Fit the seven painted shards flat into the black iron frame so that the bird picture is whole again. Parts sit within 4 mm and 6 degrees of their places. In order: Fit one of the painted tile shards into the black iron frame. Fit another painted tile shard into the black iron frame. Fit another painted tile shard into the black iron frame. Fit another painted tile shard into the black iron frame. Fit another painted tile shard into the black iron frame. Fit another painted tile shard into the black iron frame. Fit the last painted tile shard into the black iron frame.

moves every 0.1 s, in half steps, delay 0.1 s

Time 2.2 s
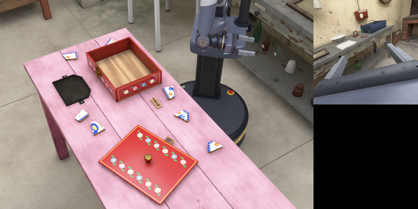C546 R608783613598508483483491402110e556695638

hold
R500494502
R500482502e500482500
R500470500e498470496
R498470500e498470494
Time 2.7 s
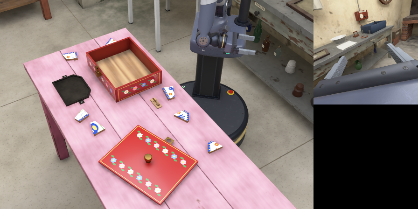C546 R608780613598508483483491402110e556694639

R498484502e498484498
hold
hold
hold
hold
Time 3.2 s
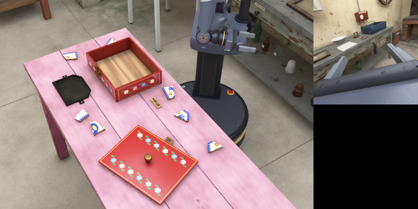C546 R608777613598508483483491402110e556690638

B501499500
B506492500
B515481500
B524469500
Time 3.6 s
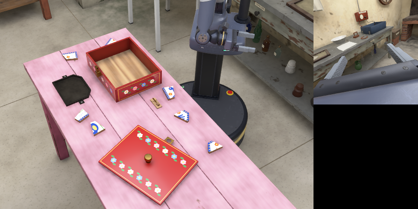C546 R606777612598508483483491402110e554690638

B530461500
B534456500
B535456500
B533458500
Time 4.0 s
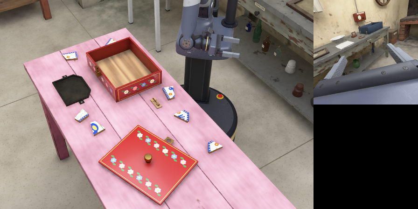C546 R586777601598508483483491402110e536690629

B528463500
B521473499
B512484499
hold
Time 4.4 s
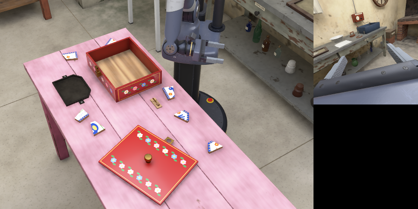C546 R569777593598507483483491402110e518690620

hold
hold
hold
hold
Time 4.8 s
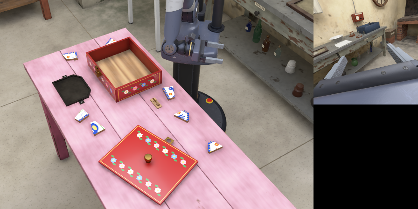C546 R569777593598508483483491402110e517690619

hold
R490508494502504500500
R478520484500508504500
R464532473492512522500
R457542465479516540497
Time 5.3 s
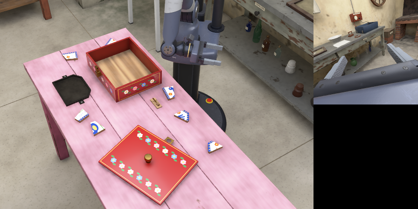C546 R567779591598509480481491402110e515691618

R453544461471516554500
R453546461469512562497
R455544463469506566500
R457542465471500568497
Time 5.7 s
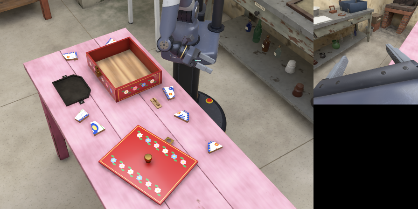C546 R557789583586538466479465409104e516686626

R459540465473496570500
R459542465475494570497
R459542465479490568500
R459544465481488570497
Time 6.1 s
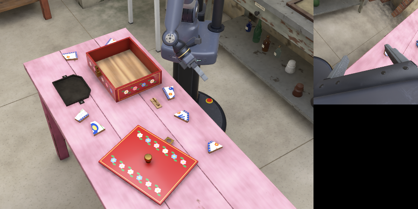C546 R548799576560568457506443418098e523681634

R459546465485484572500
R459548467489482572497
R457550463493482572500
R457552465495482570500
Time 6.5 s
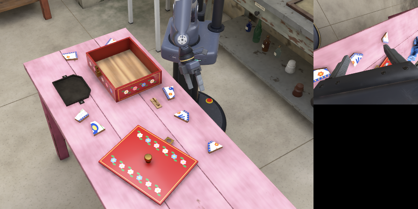C546 R538809568524585454546448428093e528682631

R459552465499482564500
R460550469501484556500
R466548475505488546500
R470544480505492538497
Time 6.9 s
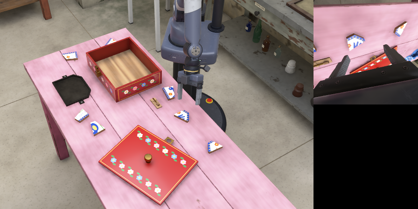C546 R529819560489588454575477438093e535689618

R476540484504494530500
R484532490504496520500
R490522494504498512500
R494516498
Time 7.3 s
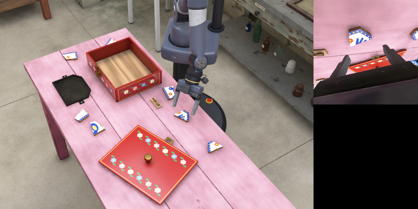C546 R524828557471585456581497442090e539697607

R496510500
hold
hold
R500500502
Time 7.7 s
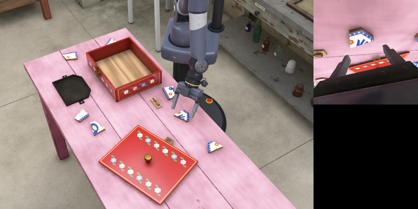C546 R523830556469585457581500442090e539699605

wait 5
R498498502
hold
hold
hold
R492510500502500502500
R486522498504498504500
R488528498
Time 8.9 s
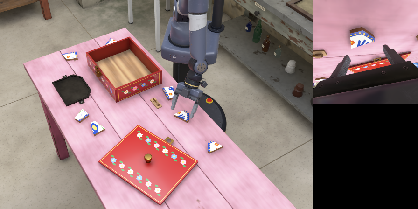C546 R522832556469585457581501442090e539700604

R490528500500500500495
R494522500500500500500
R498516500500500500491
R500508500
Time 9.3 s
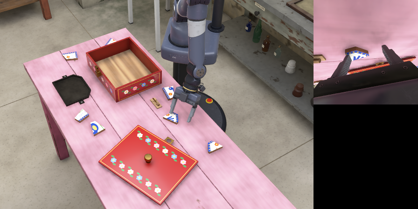C546 R520837555468585458582502443081e538705599

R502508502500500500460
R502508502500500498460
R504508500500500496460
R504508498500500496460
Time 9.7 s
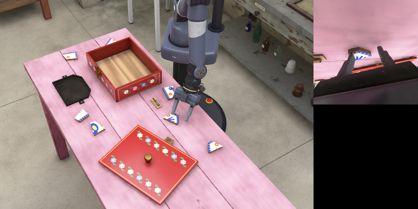C546 R520837556467584458582504442058e538705599

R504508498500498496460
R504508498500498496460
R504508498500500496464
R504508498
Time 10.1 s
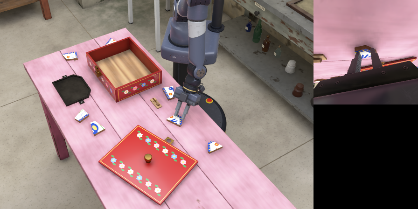C546 R520837556467584458582504443023e538705599

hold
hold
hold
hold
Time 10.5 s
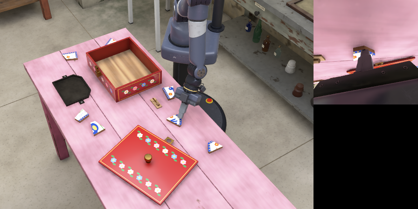C546 R521837555468585458582503443000e539705599

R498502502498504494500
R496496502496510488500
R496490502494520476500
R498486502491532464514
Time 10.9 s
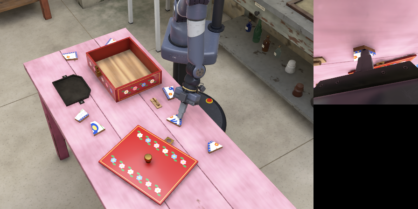C546 R521837555471586457579496438000e537705599

R498486502491542454512
R498486502493548450524
R496488500497542458500
R498492500499532468500
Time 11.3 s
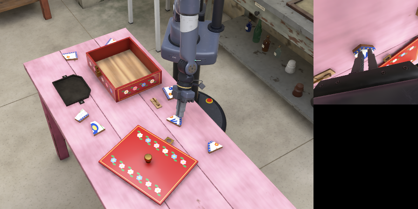C546 R520834555486590458550470419018e530701603

R498492500500526474500
R498494502500524478512
R498492500502532472500
R498490500507540462515
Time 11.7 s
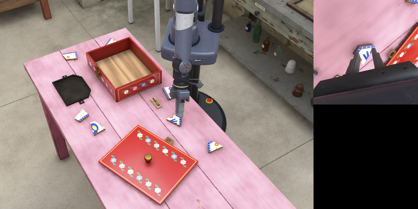C546 R520833555496592460525463411036e526699605

R496488500511548458500
R496490500517550462515
R496490498521550464500
R494490498523548468511
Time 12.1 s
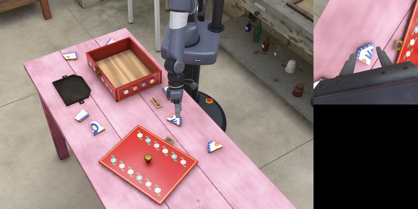C546 R520831555511594469477472407060e520698607

R492492498522546474500
R492496496522542480500
R494500496518534486500
R496502498516526490500
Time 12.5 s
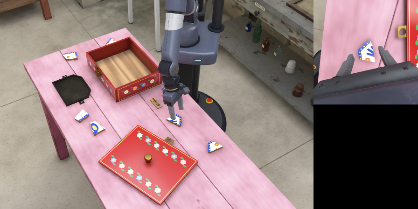C546 R518830554518596479449490415067e518699606

R498504500514518494500
R498506500510512496500
R498504500506508498500
R498504500
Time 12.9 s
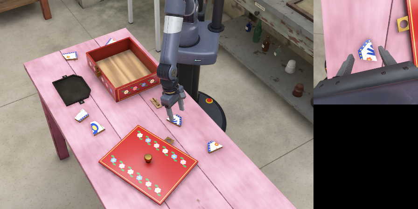C546 R518831553520597485438501422067e517701604

R500502502
hold
hold
hold
R502510502500498500500
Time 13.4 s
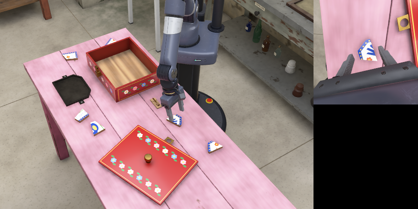C546 R518832553519597486437501422067e517702604

R504524502
R506530500500498500500
R504530500500498500494
R502524502
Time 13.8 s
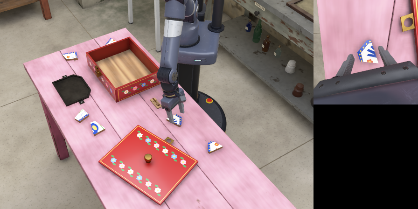C546 R519836553520597486438501421067e517705601

R500518502498500500491
R500510502
hold
hold
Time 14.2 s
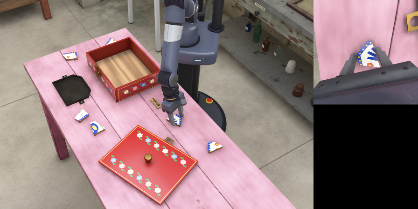C546 R519840553520597486439501421055e516707598

R500500502500500500460
R500500502500500500460
R500500502500500500490
R500500502500500500490
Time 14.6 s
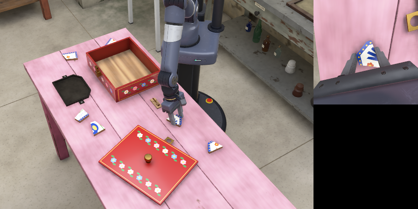C546 R519840553520597485439501421049e516708598

R500500502500500500490
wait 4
R498486502498500500500
R492468502494498502500
R476444504486496510500
R456426507480492518500
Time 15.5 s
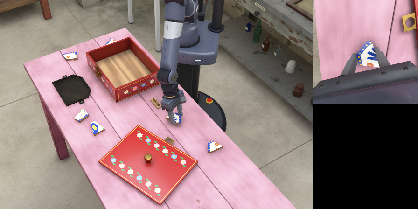C546 R518836553518597483439497421048e517705600

R426418513474490526500
R398422520474488530500
R380436526479486534500
R371450530483484538500
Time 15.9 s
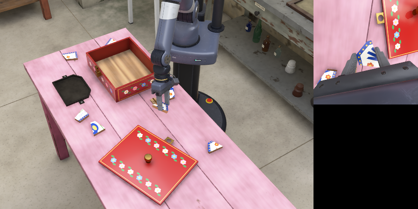C546 R496818557499593464452468418048e513691619

R369462536491480536500
R365470544499476536500
R365478548505474532500
R369484552512474528500
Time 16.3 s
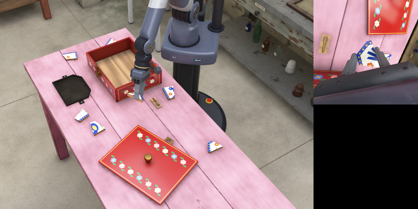C546 R472812565484590460473457414048e508688626

R369490560518470526500
R377496562522468520500
R377500568526468516500
R379504574530466512500
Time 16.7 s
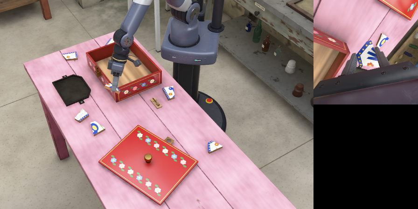C546 R445810577478592468500467406048e498689632

R387510576530466504500
R389516582532466499500
R393522584532466493500
R401524584530468486500
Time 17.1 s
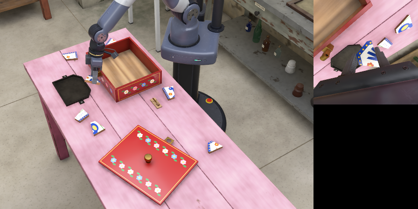C546 R421812594483597483526488404048e484695635

R405532586528472480500
R413538587526474476500
R423544583524478474500
R435548573520484476500
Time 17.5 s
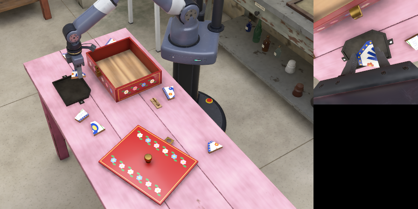C546 R401820613501600501545501411048e467709638

R453550557514490480500
R467550541510492482500
R480544528506492486500
R490538516504494490500
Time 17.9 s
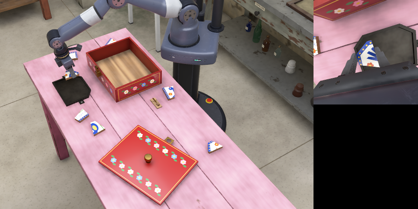C546 R391831624517598512553501415048e453730640

R496528510504496494500
R498522504502498496500
R500510502
R502504502
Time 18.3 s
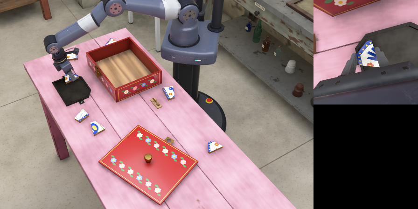C546 R390837626521597514555501416048e449740640

R502500500
hold
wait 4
R504498500
hold
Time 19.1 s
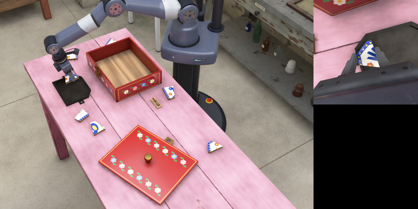C546 R390837626521597514555501416048e449740640

hold
hold
R508496498
R514496494500498500500
R512498494
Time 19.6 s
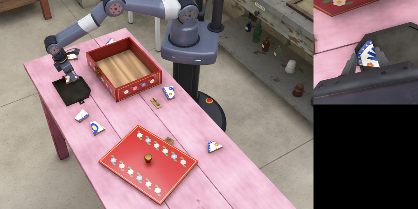C546 R390837626521597514555501416048e449739639

R508500496
R504502500
R502504502
R504506508
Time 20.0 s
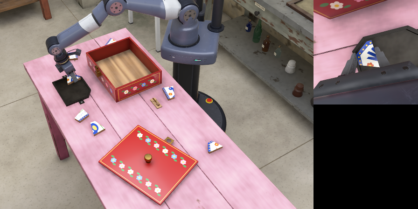C546 R392838625521597515555501417048e450738639

R504502512
R504500510
hold
R502500502
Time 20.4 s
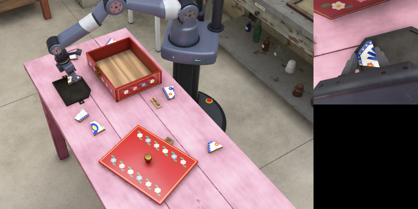C546 R392839626521597514556500417048e450738640

hold
hold
hold
R502500502500500500514
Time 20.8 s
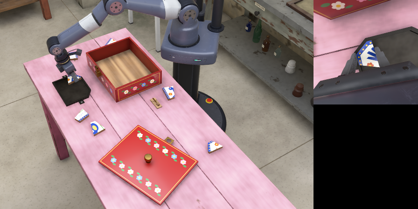C546 R392839626521597514556500417048e450738640

R502500502500500500507
hold
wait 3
R502484502
R504466504498498502500
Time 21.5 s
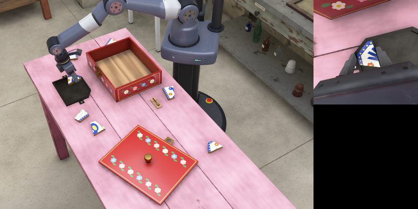C546 R392839627521597514556500417055e449738640

R510442514490490502500
R516426526480484502504
R527418546472478502500
R539418565466472501500
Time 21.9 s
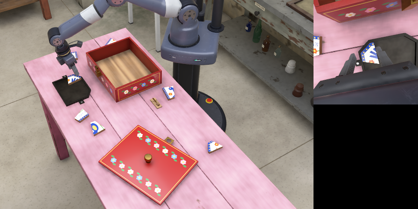C546 R395826631518598506562493422059e455721647

R547428579460470505503
R551442589460470509506
R553458591462472515500
R553470589464476519503
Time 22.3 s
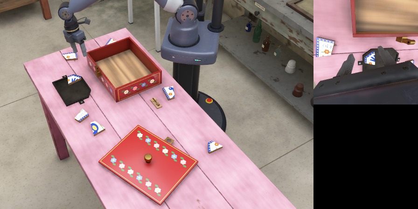C546 R404813646515598484577478440065e463706660

R553482587470480524500
R551490587476484526503
R553500589480488528500
R551510585486492528503
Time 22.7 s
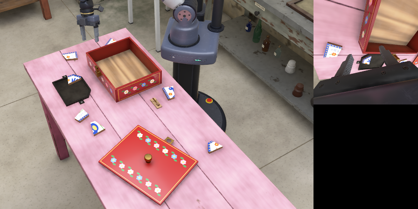C546 R416809667500592461589482458071e477695679

R547522581490496526500
R547534581492498524500
R543550573496498520500
R535558559498500514500
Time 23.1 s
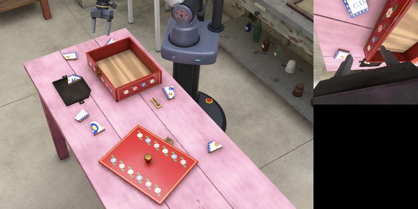C546 R426813683486587454592495461074e480694689

R521560536498500508500
R512554520498498504500
R506540508
R504526504500498500500
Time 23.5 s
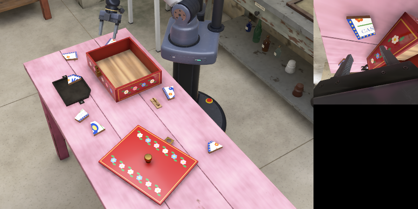C546 R431826692480585451593500462074e477701699

R502514500
hold
R500500498
hold
